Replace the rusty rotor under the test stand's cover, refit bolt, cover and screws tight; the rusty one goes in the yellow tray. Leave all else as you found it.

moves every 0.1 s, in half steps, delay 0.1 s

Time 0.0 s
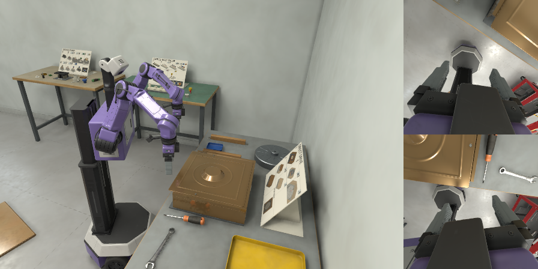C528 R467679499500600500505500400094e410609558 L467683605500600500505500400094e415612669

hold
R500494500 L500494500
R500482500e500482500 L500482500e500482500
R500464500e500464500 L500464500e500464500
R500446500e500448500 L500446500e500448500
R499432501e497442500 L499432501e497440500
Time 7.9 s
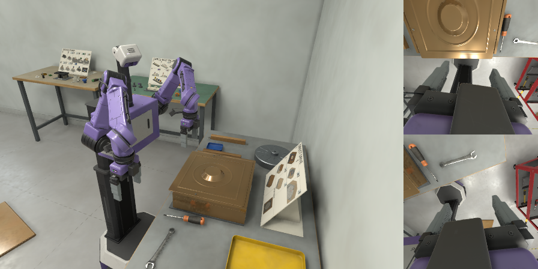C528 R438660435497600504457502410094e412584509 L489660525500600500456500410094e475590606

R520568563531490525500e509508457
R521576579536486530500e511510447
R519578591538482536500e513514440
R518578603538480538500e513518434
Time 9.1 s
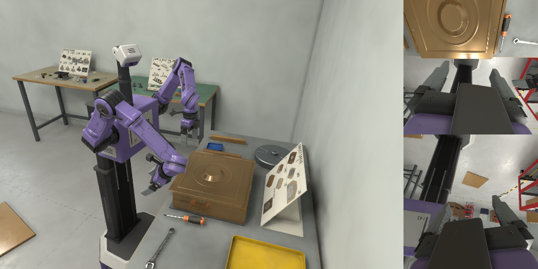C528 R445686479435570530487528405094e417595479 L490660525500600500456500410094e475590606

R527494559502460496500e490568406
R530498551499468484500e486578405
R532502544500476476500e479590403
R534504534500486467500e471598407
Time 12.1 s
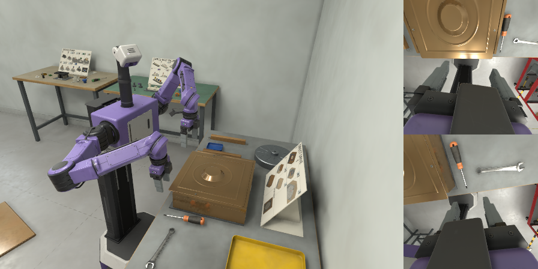C528 R465682468507599510471512405055e383647437 L489660525500600500456500410094e475590606

R542632551504492496500e534554501
R542636554504492496500
R537624550503492494500
R531598540503494494500
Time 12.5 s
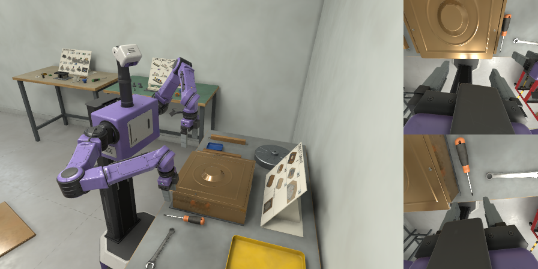C528 R471702476508599512475514404055e389654437 L490660525500600500456500410094e475590606

R521572529
R513542518
hold
hold
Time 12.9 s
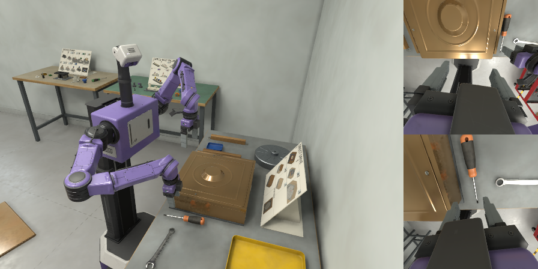C528 R475713480509599514477516404055e393660438 L490660525500600500456500410094e475590606

R501502501
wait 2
R507506499
R514514498
R529528493
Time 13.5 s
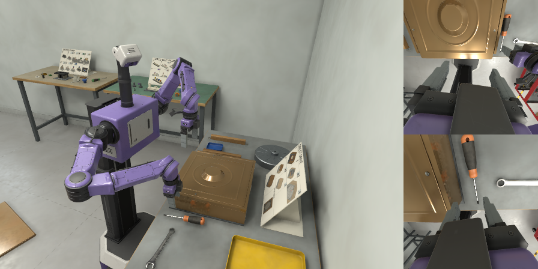C528 R475714480510599514477516404055e393660438 L490660525500600500456500410094e475590606

R542540489500498500500e532524508
R554554485e545532513
R562562484e552538518
R559566484
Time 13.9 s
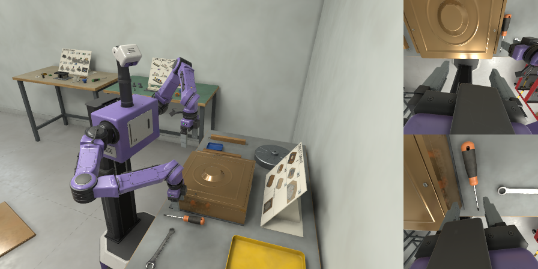C528 R481719479509599514478516404055e398663439 L489660525500600500456500410094e475590606

R552564485
R537562490
R524558494
R513552496
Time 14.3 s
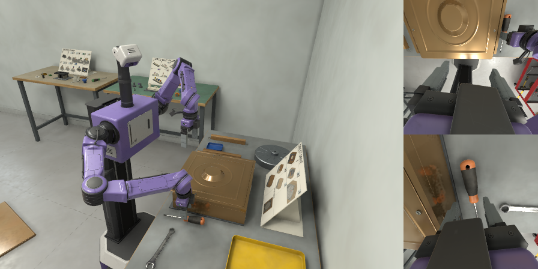C528 R489729477509599514478516404055e405668442 L490660525500600500456500410094e475590606

R506544497
R501534499
R501524501
R500514500
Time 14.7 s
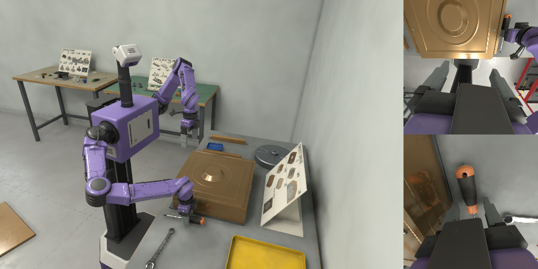C528 R491737476509599514478516404055e406670444 L490660525500600500456500410094e475590606

hold
R500502500
R500502500500498500460
R500502500500498500460
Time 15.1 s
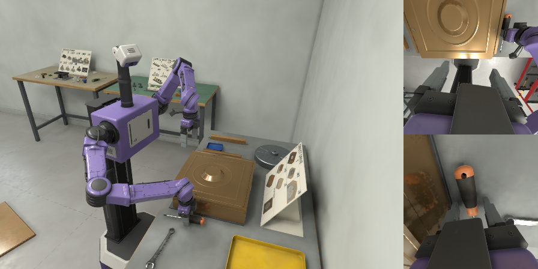C528 R491738476510599514478516404055e407671444 L489660525500600500456500410094e475590606

R500502500500500500460
R500500500500500500490
R500500500500500500490
R500500500500500500490
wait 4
R500486500e497502500 L507496505493500504461
R500470500 L517490509483500508500
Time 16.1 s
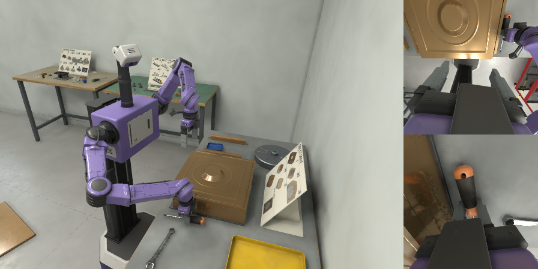C528 R491739476509599514479516404028e407671444 L490660525500600500456500410094e475590606

R500444500 L530482518468500516500
R501424501 L544472527454500523500
R500410503e498468491 L559462538438500533500
R500408503 L570454544428500537500
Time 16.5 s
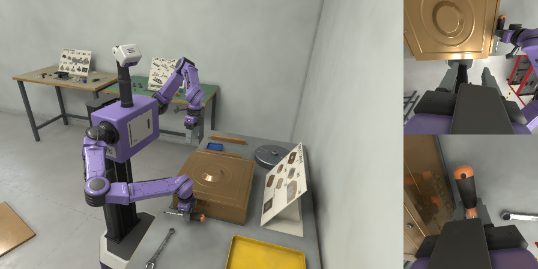C528 R491732476510599514479516404028e406669443 L493658527493599487456485411055e480592616

R500418503 L572452546426500538500
R501434501 L566454542431500534500
R503450506500494497500 L552462533446500527500
R504462513499488493500 L537472523461500520500
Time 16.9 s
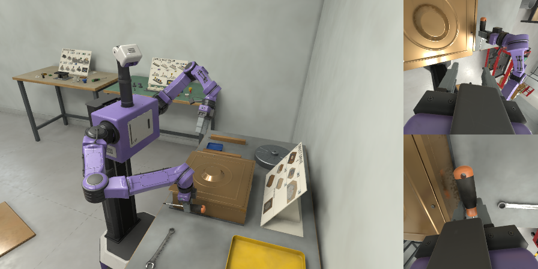C528 R491719477510599514479515404028e406663442 L504651534475583451463445425055e490604640

R507460526498476486500 L522484512
R512450540495464480500e503496500 L511492506488500505500
R516436556494452473500e503496500
R520424569494442467500e503498500
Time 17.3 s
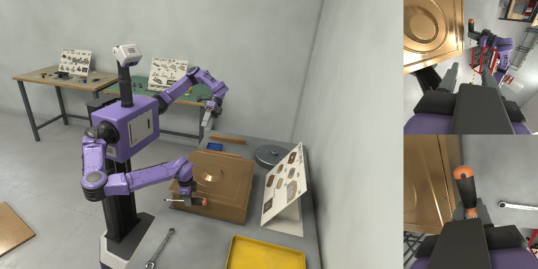C528 R492711481515598514493515401028e406661442 L509648537469571437468430436055e493612648

R521416576497438464500e508500503
R522412580500436462500e507496502
R522412580503434462500e513502505
R522412583507434461500
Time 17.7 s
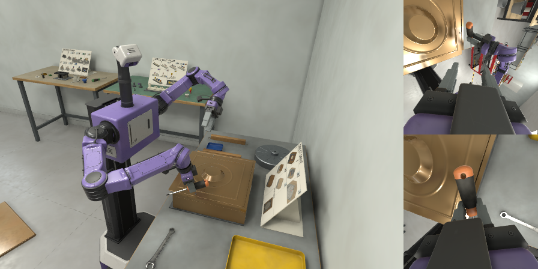C528 R495698493528594520529512405028e408661442 L509647537469571437468429437055e493612649

R520410584510434461500
R519410586514434462500
R519408586516434464500e528512513
R516410586520436465500e535516517
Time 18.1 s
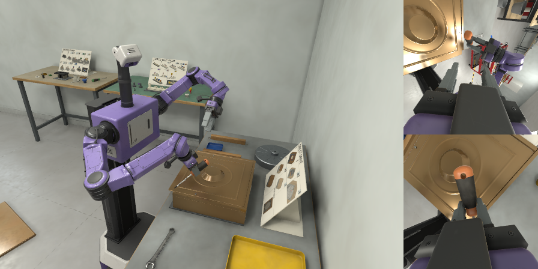C528 R498686504536587534559507419028e410661443 L509647537469571437468429437055e493612649

R514416580521440470500e542516522
R511426571520448474500e539516521
R509442554516458479500
R505458538512470486500
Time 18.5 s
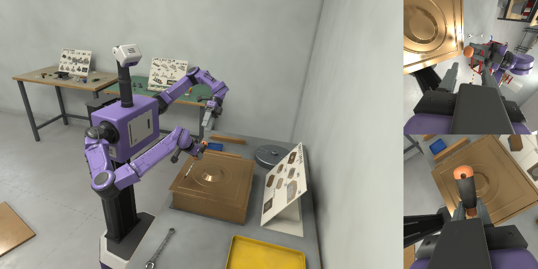C528 R500673517535576555583503444028e416664446 L509647537469571437468429437055e493612649

R502474523509482492500
hold
hold
hold
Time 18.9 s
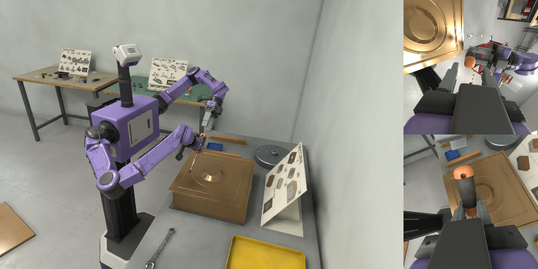C528 R501667522531571563590500455028e419665448 L509647537469571437468429437055e493612649

hold
L497504497
L493508493
L489518485e507506493
L487526477
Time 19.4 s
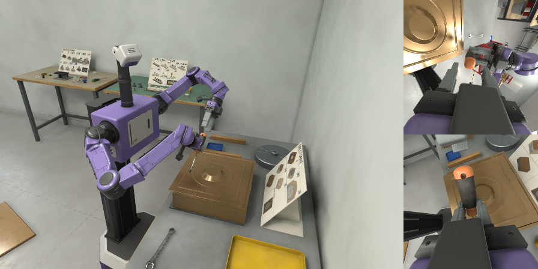C528 R501667522531570564590500456028e419665448 L508648536469571437468429437055e493612648

L484536471
L482542465
L479546462
L478548461
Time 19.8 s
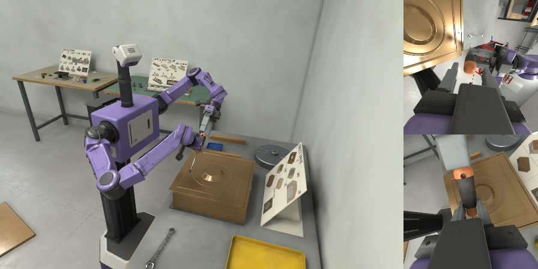C528 R501667522531570564590500456028e419665448 L506654531468571437468429437055e495613645

L479546465
L483540470
L487530477
L489522483
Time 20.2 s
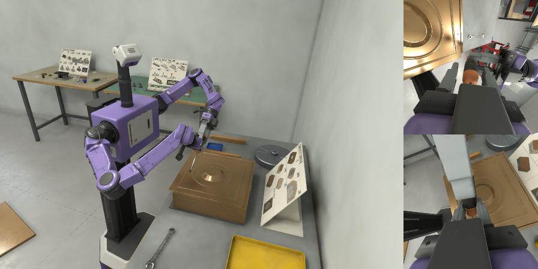C528 R501667522531570564590500456028e419665448 L503660526468571437468429437055e496613641

hold
hold
hold
L499500499500498500460
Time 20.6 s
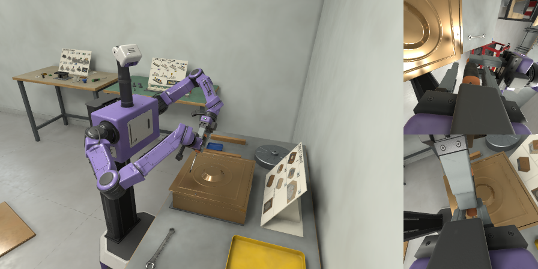C528 R501667522531570564590500456028e419665448 L502663524469571437468429437055e497613639

L500500500500498500460
L500500500500500500460
L500500500500500500470
hold
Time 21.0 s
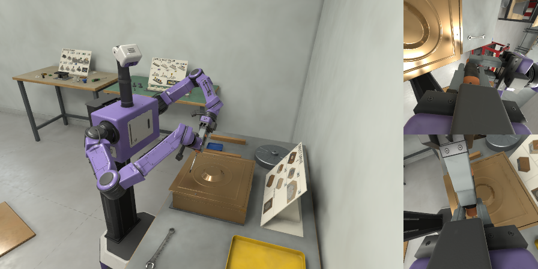C528 R501667522531570564590500456028e419665448 L502663524469571437469429436030e497613639

hold
R500500500500500500532
hold
hold
hold
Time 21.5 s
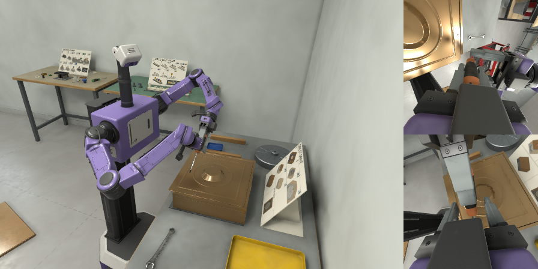C528 R501667522531570564590500456060e419665448 L502663524469571437469429436030e497613639

R496494496
R491482484
R483464470
R475446452
R471438445e464452476
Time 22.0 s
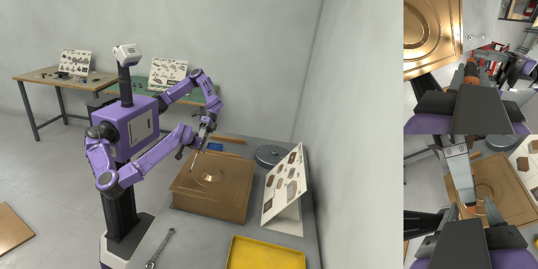C528 R500665520531570564590500456060e418663447 L502663524469571437469429436030e497613639

R474442448
R475458458499502501534 L498500504500506500500
R476478462499506501500 L500500511501518499500
R467498455494516503500 L503504524504538496500
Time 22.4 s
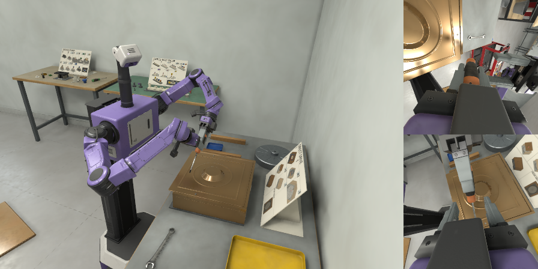C528 R496656512532570564589500455068e413657443 L502663524469571437468430437030e497613639

R452512438491526505500 L505508538507560493500
R431520416488538508500 L508510553510586488500
R412526396487548512500 L508512568512608484500e530528438
R399528381485554514500 L514514580511624479500
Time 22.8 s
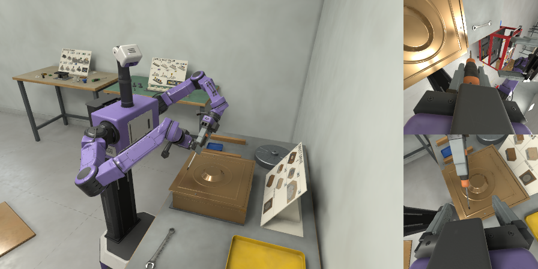C528 R490657503537573557583500445094e401654439 L502664529455574450450433445030e500616636

R392530374485556516500 L519516586508632479500
R389532373486558518500 L526516587505636476500
R388532372488558519500 L530516586502638476500e505506441
R388532372488560519500 L533514584497638476500e503506459
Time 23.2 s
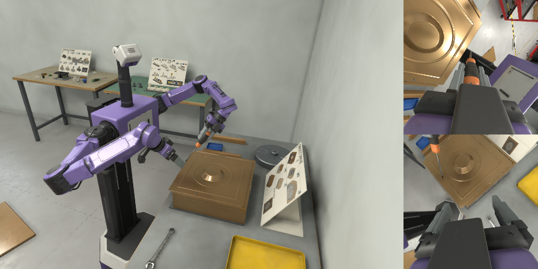C528 R474661484546580538563500423094e376650437 L505666542443582489419442489030e503619625

R385532372489560521500 L536514581494638476500e504508483
R385532372492560521500 L539514578488636478500e505512506
R382532372493558522500 L541512577487636480500e504512529
R388530378495556521500 L542508575482636484500e502510550
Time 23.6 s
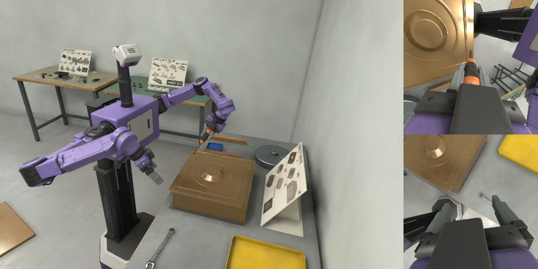C528 R457667464547586518535501406094e353647444 L510669555460589524427454550030e504620621

R396528389495552521500 L541506571479638486500e501514567
R413522409496544517500 L540504567478638491500e501526581
R434518431497534514500 L537502564478636496500e499540593
R455510454498522510500 L536504560477636499500
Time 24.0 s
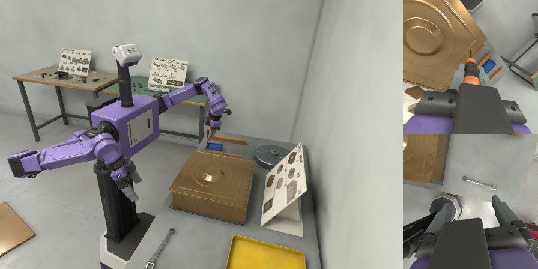C528 R441671446541591504507501400094e338645453 L516670566490594532479466592030e504623631

R477506475 L533506559479634503500
L531510558480634508500
L529516558481634512500
R499500499 L523520555484634515500
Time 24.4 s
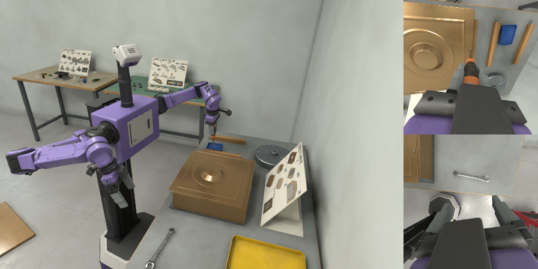C528 R435672440538593499498500400094e335645455 L521671575509598519548479585030e504634646

L518522549486636518500e477584564
L512518540491630519500
L507514529495620518500
L505508517496598517500
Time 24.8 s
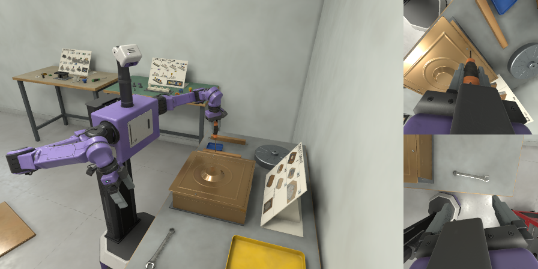C528 R435672440537593499498500400094e335645455 L524674583508600504594491532030e500648658

L501504510498574513500
L501502504500550508500
L500500503
hold
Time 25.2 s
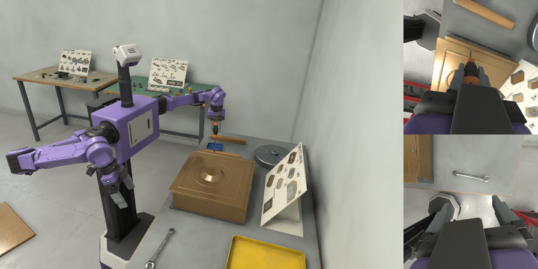C528 R435672440537593499498500400094e336645455 L525675585500600500599500484030e499652659

hold
hold
hold
L496506487499524499500
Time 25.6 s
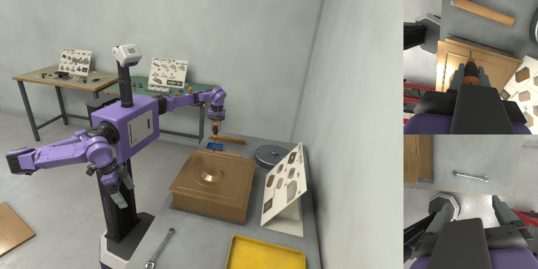C528 R435672440537593499498500400094e336645455 L525675585500600500598500481030e499652659

L495512477499544499500
L495516477499542499500
L496514484
L497512494500512500500
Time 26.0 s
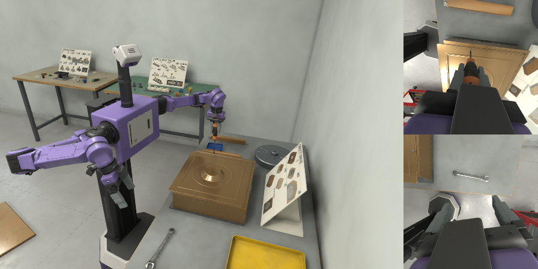C528 R435672440537593499498500400094e336645455 L524677583500600500593499464030e500653658

L499512499
L500514500
L500514500500496500500
L500512500500472500500
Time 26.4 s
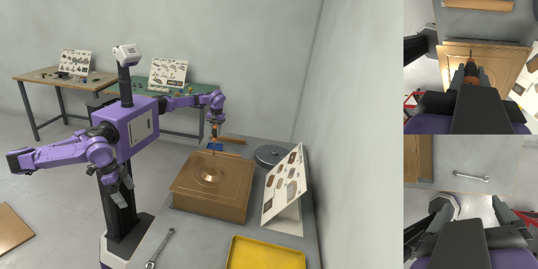C528 R435672440537593499498500400094e336645455 L524679582501600500592499461030e501655657

L500510500500442500500
L500510500499406501500
L503510500500378503500
L503510500500360503500
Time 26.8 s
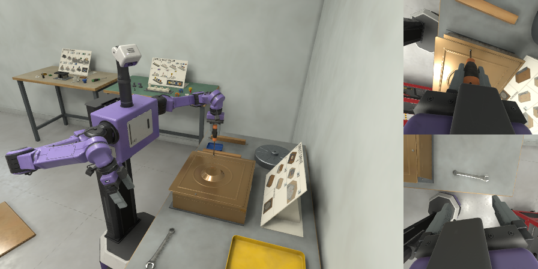C528 R435672440537593499498500400094e336645455 L524679582502600500600498492030e500653658

L503510500500352503500e495474507
L500510500499350501500e494478508
L501510501499348501500e496480504
L501510501499348501500e496482504
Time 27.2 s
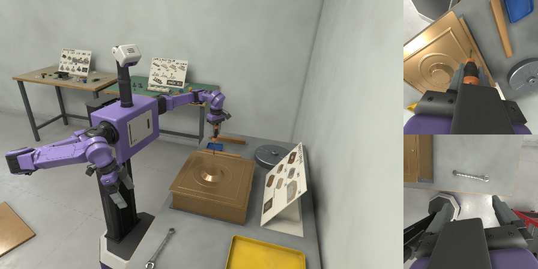C528 R435672440537593499498500400094e336645455 L524679582501600500576499565030e500648659

L503510500499346501500
L501510499500346503500
L501510499500346503500
L500510500499348501500
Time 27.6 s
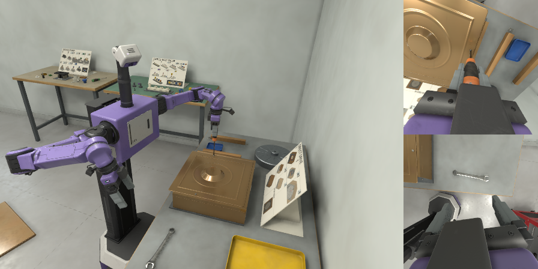C528 R435672440537593499498500400094e336645455 L524679582501600501504499600030e499645660

L500510500499348501500e494482505
L500510500499348501500e494484505
L503510500500346503500e496486504
L503510500500346503500e496484501
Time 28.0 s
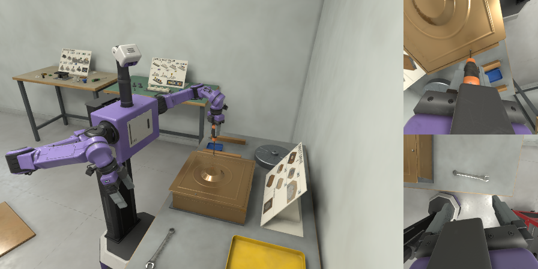C528 R435672440537593499498500400094e335645455 L524679582500600500430500571030e498641660

L501510499500346503500
L500510500499348501500
L500508500499348501500
L500508500499348501500e493482504
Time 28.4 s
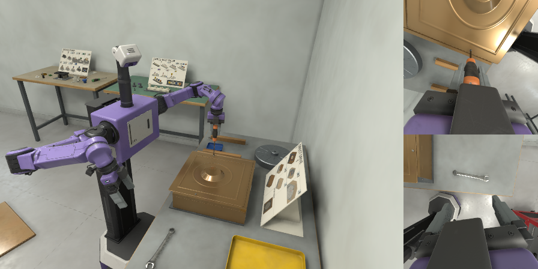C528 R435672440537593499498500400094e336645455 L524679582500600500400500497030e497637660

L501508499499346501500e494484503
L501508499500346503500e494484503
L501508501499346501500e491482505
L501508501499348501500e493482501
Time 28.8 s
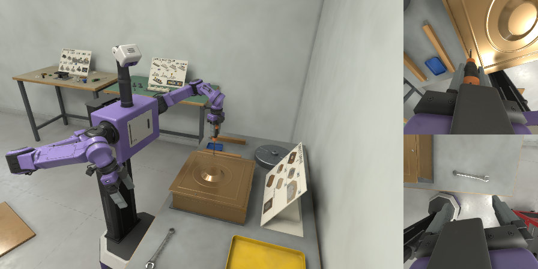C528 R435672440537593499498500400094e336645455 L524679582500600500434500425030e496634661

L501508501499348501500e491480502
L503508500499348501500e493478498
L503508500499346501500e492478500
L500508500499346501500e492476500
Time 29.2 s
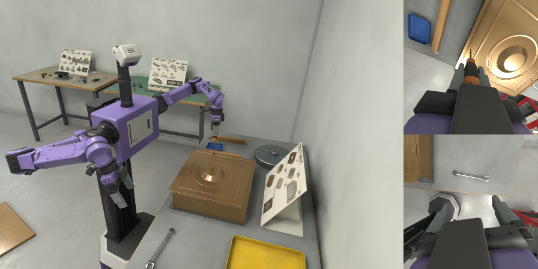C528 R435672440537593499498500400094e335645455 L524679582501600500510499401030e495631661

L500508500499350501500e490476501
L500508500499366501500
L501508501499388501500e486466497
L503508500499424501500
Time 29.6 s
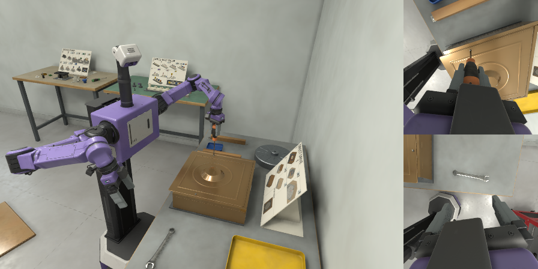C528 R435672440537593499498500400094e335645455 L524679582501600500577499436030e493626661

hold
hold
L500510500499492501500
hold
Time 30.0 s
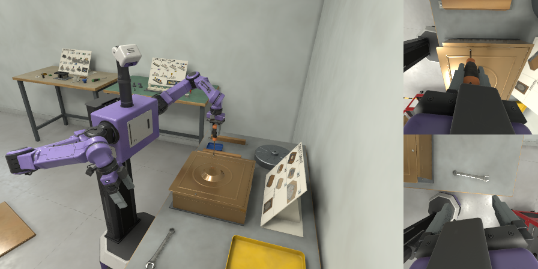C528 R435672440537593499498500400094e336645455 L524679582501600500590499457030e492623660

L500510500
L500508500
L501498499
L501490499499504501500e493486498
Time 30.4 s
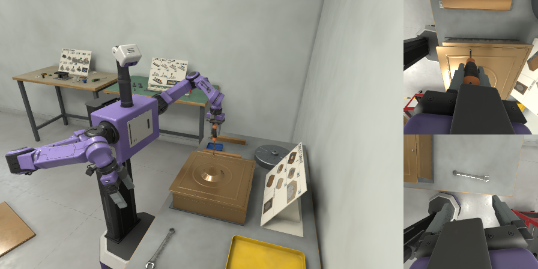C528 R435672440537593499498500400094e336645455 L524679582501600500590499457030e492622660

L501486499499528501500e493486498
L500486500499556501500
L499490501500594500500
L499496501500620500500e510524505
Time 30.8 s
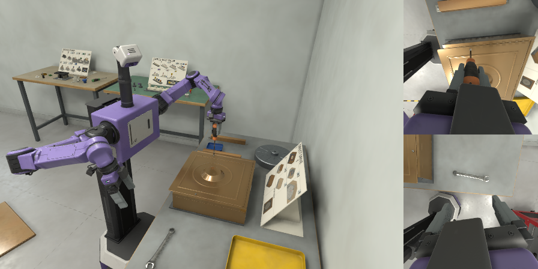C528 R435672440537593499498500400094e336645455 L524677582500600499582499442030e491621660

L500498500500640500500
L501500501500648500500
L501500501501650499500e513530502
L499500501501650499500
